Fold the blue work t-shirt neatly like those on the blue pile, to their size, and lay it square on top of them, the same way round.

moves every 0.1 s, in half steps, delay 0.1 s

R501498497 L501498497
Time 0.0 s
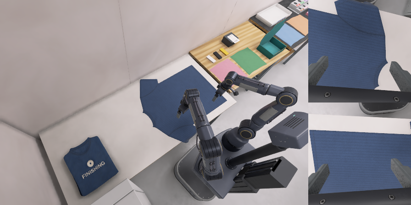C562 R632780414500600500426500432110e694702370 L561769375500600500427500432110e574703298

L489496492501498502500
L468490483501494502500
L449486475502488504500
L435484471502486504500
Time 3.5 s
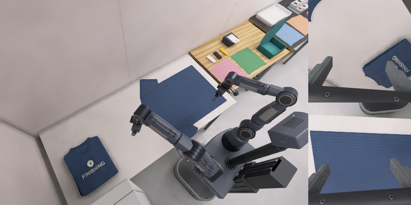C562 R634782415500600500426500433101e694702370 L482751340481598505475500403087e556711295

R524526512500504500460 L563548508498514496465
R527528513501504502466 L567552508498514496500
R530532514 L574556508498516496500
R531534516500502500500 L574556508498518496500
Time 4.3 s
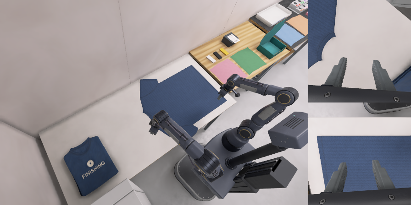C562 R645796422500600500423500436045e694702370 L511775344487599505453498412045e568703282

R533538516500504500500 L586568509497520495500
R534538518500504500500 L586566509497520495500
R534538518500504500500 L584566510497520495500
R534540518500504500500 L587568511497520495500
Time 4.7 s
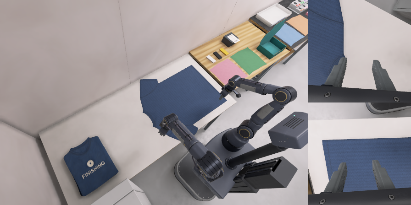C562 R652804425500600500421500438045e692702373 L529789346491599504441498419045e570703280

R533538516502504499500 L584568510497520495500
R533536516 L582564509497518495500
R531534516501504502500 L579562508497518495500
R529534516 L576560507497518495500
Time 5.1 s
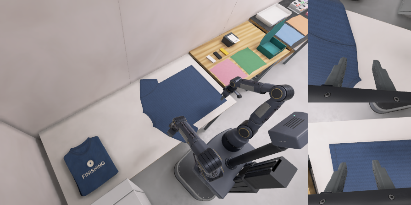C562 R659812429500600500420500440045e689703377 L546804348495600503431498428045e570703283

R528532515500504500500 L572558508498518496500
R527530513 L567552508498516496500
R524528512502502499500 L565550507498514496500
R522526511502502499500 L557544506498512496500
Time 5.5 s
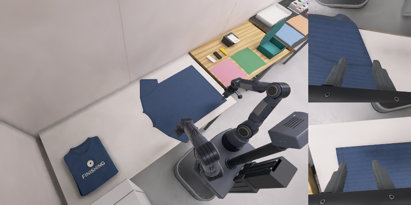C562 R665819432500600499418500442045e687705381 L561816349497600501422499437045e570703291

R521522509500502500500 L550540505500512496500
R517518507500502500500 L542532503500510496500
R511510503 L525518500
L511506499500502500500
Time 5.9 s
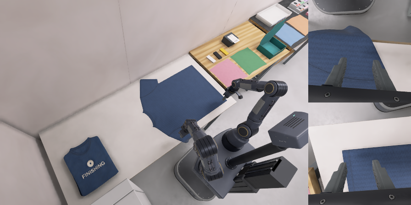C562 R669824435500600500418500443045e685706385 L571824350500600500418500443045e570705299

hold
hold
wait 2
R498496496 L499500498
L496500497
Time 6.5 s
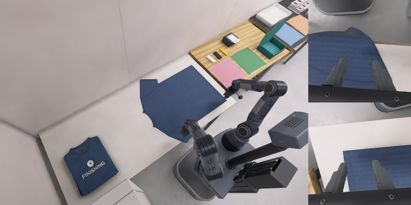C562 R669824435500600500418500443045e685706386 L571824351500600500417500443045e570705300

hold
R501498497
hold
hold
R501512497 L503512496
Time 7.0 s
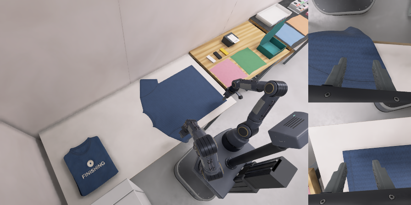C562 R669824434500600500418500443045e685706385 L570824351500600500418500443045e570705300

R501526497 L504526495
R503538496 L506538495
R504540498 L507542492
R504538498 L507540492
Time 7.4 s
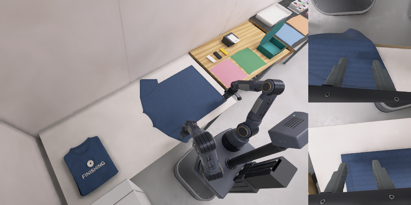C562 R669830434500600500418500443045e684708389 L571830350500600500418500443045e569706304

R501532497 L505532493
R501518497 L503518496
hold
hold
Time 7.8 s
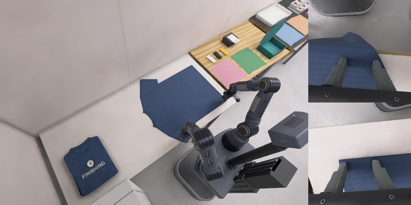C562 R669836434500600500418500443045e681710394 L572836349500600500418500443045e569709310

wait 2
R499502498 L499502498
L499504498
R501504497 L499504498
R501504497 L501504497
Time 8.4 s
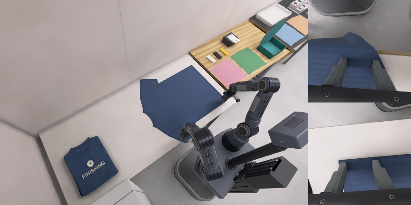C562 R669836434500600500418500443045e681711395 L572836349500600500418500443045e569709311

R501504497 L501504497
R499504498 L501504497
L501504497
R501504497 L501504497
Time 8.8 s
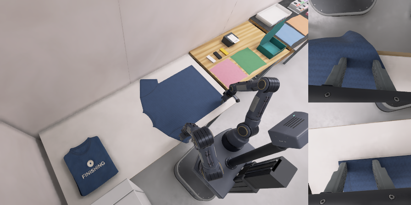C562 R669837434500600500418500443045e681711395 L572837349500600500418500443045e569709312

L501504497
hold
L501504497
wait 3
R501504497500502500497 L501504497500500500497
hold
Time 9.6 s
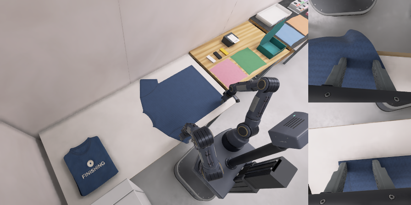C562 R669837434500600500418500443045e681711396 L572837349500600500418500443045e569710312

R501502497
hold
R501502497498500501497 L501502497500500500497
hold
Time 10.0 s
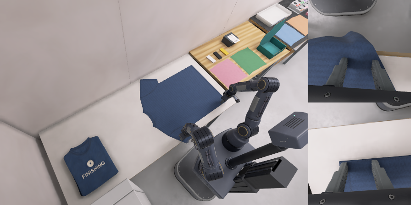C562 R669837434500600500417500444040e681711396 L572837349500600501418500443040e569710312

R501504497500500500497 L501504497500500500497
hold
R501502497500500500497 L499502498498500501497
hold
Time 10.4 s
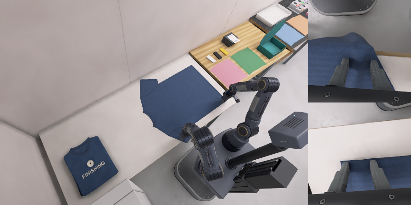C562 R669837434500600501417500444034e681711396 L572837349500600501418500443035e569710312

R501502497498500501497 L501504497500500500497
hold
R501504497500500500497 L500502496500500500497
hold
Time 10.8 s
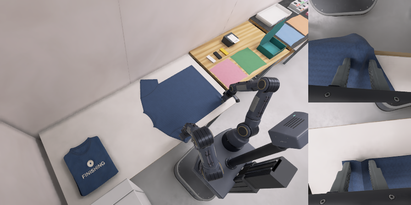C562 R669837434500600500417500444029e681711396 L572837349500600501418500443029e569710312

R500502496500500500497 L500504496500500500497
hold
R501504497498500501497 L500504496500500500497
hold
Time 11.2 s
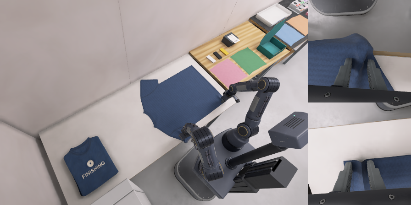C562 R669837434500600501417500444024e681711395 L572837349500600501418500443024e569710312

R501504497499500498497 L501504497498500501497
R501502497
R501502497500500500497 L498504496500500500497
R501504497
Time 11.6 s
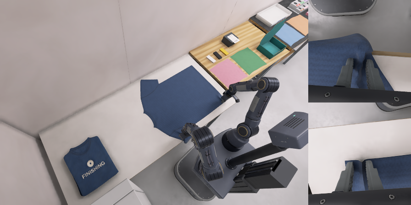C562 R669837434500600500417500444019e680711396 L572837349500600500417500443019e569710312

R501504497500500500497 L500502496500500500497
hold
R501502497498500501497 L501504497498500501497
hold
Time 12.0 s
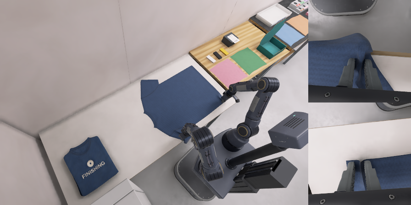C562 R669837434500600500417500444015e681711396 L572837349500600501417500443015e569710312

R503504496500500500497 L500504496500500500497
hold
R501502497500500500497 L500504496500500500497
hold
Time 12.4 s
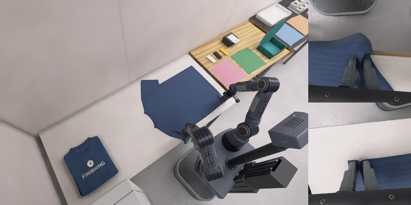C562 R669837434500600501417500444010e681711396 L572837349500600501417501444010e569710312

R501504497499500498497 L500502496498500501497
hold
L498504496
hold
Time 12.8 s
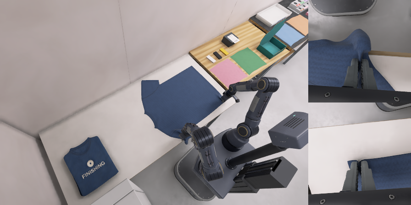C562 R669837434500600500418500443006e680711396 L572837349500600500417500444006e569710312

hold
R503502496
hold
hold
R502504499
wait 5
R504502498
hold
hold
hold
R502504499
R503504501 L499504498
R501498502 L496496502
R497492504497500499500 L493486508497500499500
R494484505496500497500 L490474515
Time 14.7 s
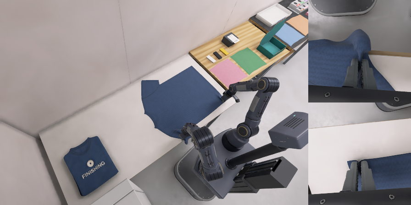C562 R669837434500600500418500443005e681711396 L572837350500600500417500444006e569710312

R490476507495500496500 L488462520
R489470508495502496500 L488456524499500498500
R487468509493502495500 L487452527497500499500
R483464511493500495500 L483448532497498499500
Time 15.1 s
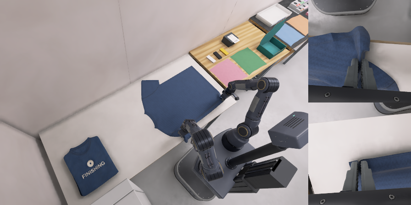C562 R667833436502600496417500444005e680711395 L570830354501600499417500444005e568708308

R481464512493500495500 L484446533497500499500
R482464514492500493500 L480444535496500497500
R482464516490500494500 L479444538496500497500
R482466518490500494500 L475448538496500497500
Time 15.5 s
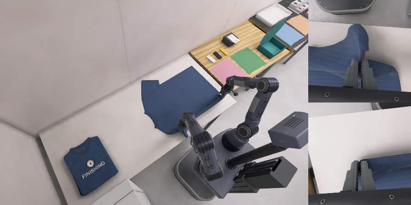C562 R663826439506599490417500444005e678710394 L566819361502600497417500444005e568708305

R484470517490500494500 L476454535496500497500
R484472517492500493500 L474458536
R485474519492500493500 L475464538497500499500
R485480519490500494500 L474470536496500497500
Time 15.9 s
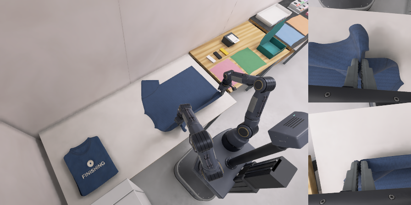C562 R660819443511598484417500444005e675711396 L561809370504600494417500444005e567709307

R484486517490500494500 L474478536496500497500
R484490517489500492500 L472486537
R485494519491500491500 L474492536497500499500
R487498518492500493500 L476500535496500497500
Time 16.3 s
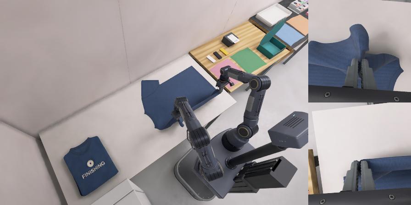C562 R657816447516596476417500444005e670715401 L556804378505600492417500444005e565712313

R488502515493500495500 L478504532
R489504513493500495500 L482508525499500498500
R491504509495500496500 L485508519
R495502503 L489506510
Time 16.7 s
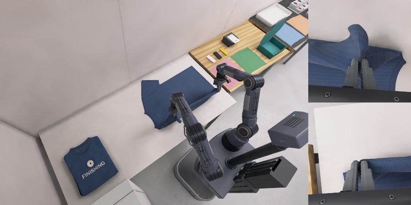C562 R654817451520593471417500444005e665720406 L551805385507599490417500444005e563717320

L496502502
R501498497
L501498497500500500500
hold
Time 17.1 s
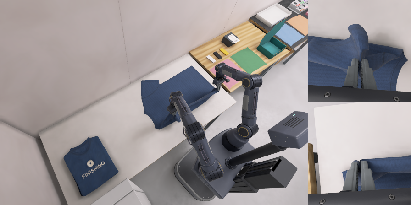C562 R653817452521593470417500444005e664721407 L550806387507599489417500444005e562718322

hold
hold
hold
hold
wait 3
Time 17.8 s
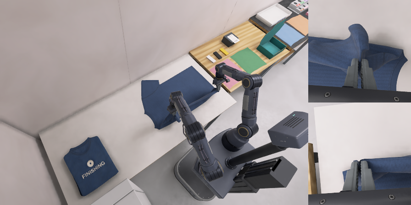C562 R653817452521593470417500444005e664721407 L550806387507599489417500444005e562718322

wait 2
R499498498497500499500 L499500498
R494502505494500497500 L496504505496500497500
R490506512489500492500 L490512512494500497500
R488512515488500490500 L486522521494500497500
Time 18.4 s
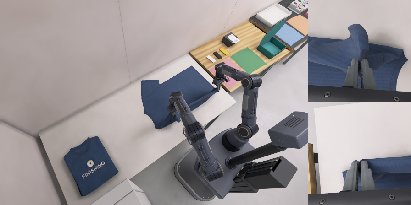C562 R653817453521592468417500444005e663722408 L550806387508599488417500444005e562719323

R488516515489498492500 L482528525496500497500
R487520514490498494500 L479534529496500497500
R487522514493500495500 L477538530
R486526516492500493500 L477544530497500499500
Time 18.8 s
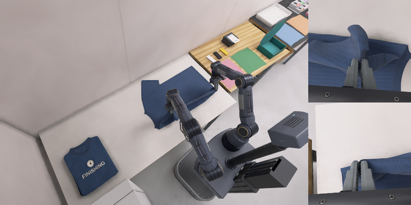C562 R650821456527588460418500443005e658731415 L546812393510598485417500444005e560726331

R486526516492500493500 L479544529497500499500
R487528514493500495500 L480546526498500496500
R489526513493500495500 L482544525498500496500
R489526513493500495500 L483544523
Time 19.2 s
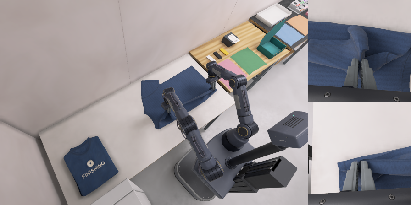C562 R648826460531584455417500444005e653741420 L542821400512598482417500444005e558737339

R489526513493500495500 L483542524497500499500
R491522509495500496500 L485536519
R493518508496500497500 L488532515
R496512505496500497500 L490524512500500500500
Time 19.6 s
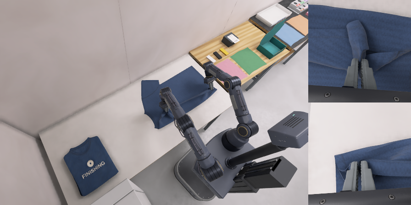C562 R645832463534580451417500444005e650752424 L539830405513597480417500444005e557749346

R495510503 L493518508
R497506499 L497510504
R499502498500500500500
hold
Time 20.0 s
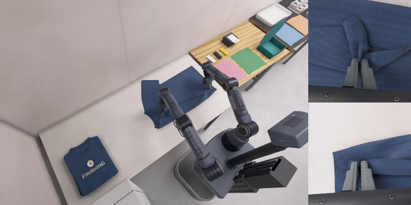C562 R644834464535579449417500444005e648757426 L537834407513597480417500444005e557755348

hold
hold
R503494494 L503494492
R507490487 L504492486
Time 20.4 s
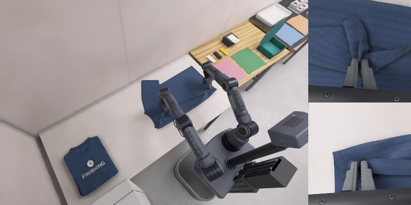C562 R644834464535579449417500444005e648757426 L537834407513597480417500444005e557755349

R513490482 L508492480
R516494478 L512496476
R516500478 L514500475
R513502482 L511504478
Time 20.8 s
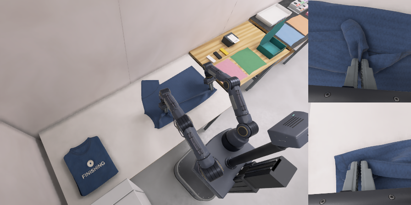C562 R646833462535579449417500444005e650752424 L538833404513597480417500444005e556750346

R508502489 L506502486
hold
hold
L501500497499500498500
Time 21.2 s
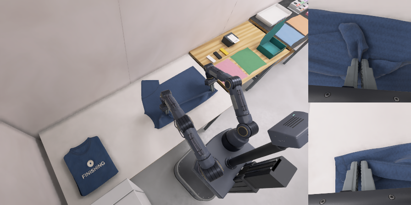C562 R648834460535579449417500444005e651750424 L540834401513597480417500444005e556747344

hold
hold
hold
R503498496500500500540 L499498498500500500540
hold
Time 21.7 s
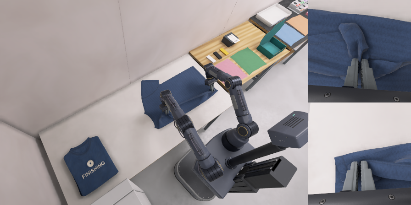C562 R648834460535579449417500444005e651750424 L540834401514597480417500444005e556748344

hold
hold
hold
hold
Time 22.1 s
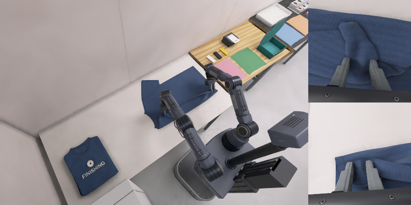C562 R648834459534579449417500444029e651750424 L540834402514597479417500444042e556748344

hold
hold
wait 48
R495492503 L498488501
R489482510 L496476505
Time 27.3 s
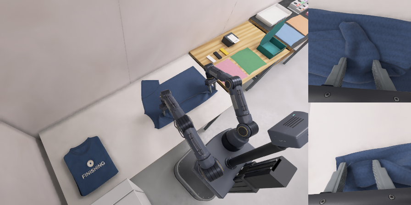C562 R648834459535579449417500444045e651750424 L540834402514597479417500444045e556748344

R485468519504500503500 L495462507
R483458523507500505500 L495450507
R484450513511500508500 L498446501501500502500
R488442502514500509500 L502442495
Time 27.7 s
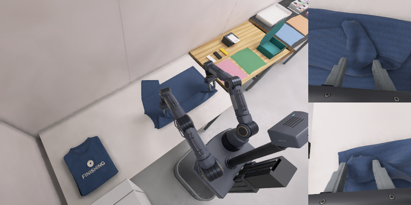C562 R646828463533581451417500444045e650750424 L539827403514597479417500444045e557747345

R490430494517500511500 L505434488503500501500
R488420495521500514500 L507422487
R488412495522500516500 L507416487
R486408494522500516500 L507412487501500502500
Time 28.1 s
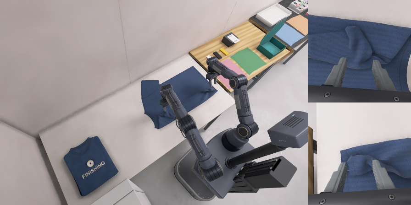C562 R643815464527588461417500444045e654736417 L540814402513597481417500444045e558739341

R486410494522500516500 L507414487
R487416493521500514500 L507420487503500501500
R488424495518500513500 L505428488
R491440496515500510500 L503442489501498502500
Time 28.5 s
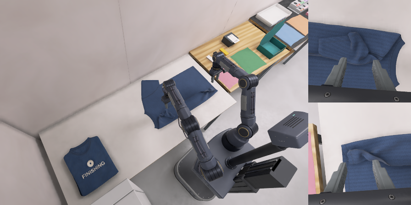C562 R640796463517596476417500444045e661721407 L541796400512598482417500444045e561732337

R495464498510500506500 L503468494
R498486496504500503500 L503488496500500500500
hold
hold
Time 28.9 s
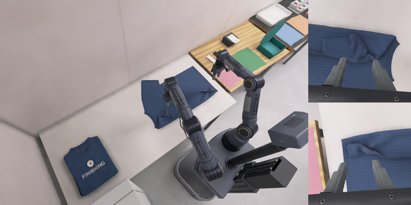C562 R639788463512598483417500444045e664717402 L542788399512598483418500443045e562730336

R501498497
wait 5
R501500497e495496503 L500500496e496496500
Re494490505 Le493490499
Re494484505 Le494482501
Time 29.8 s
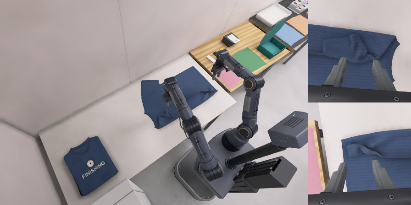C562 R639788463512598483417500444045e664716402 L542789399512598482418500443045e562729336

Re495480507 Le495480503
Re496476509 Le495474503
Re496472509 L501500497e495470503
Re494470510 Le494468505
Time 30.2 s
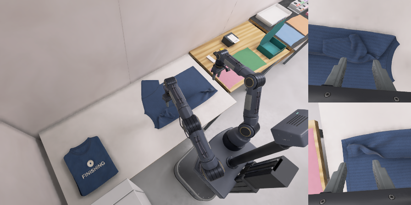C562 R639789463512598483417500444045e663712403 L542789399512598482418500443045e561724335

Re492468511 Le494468505
Re493470513 Le494468505
Re493470513 Le492470506
Re493472513 Le492472506
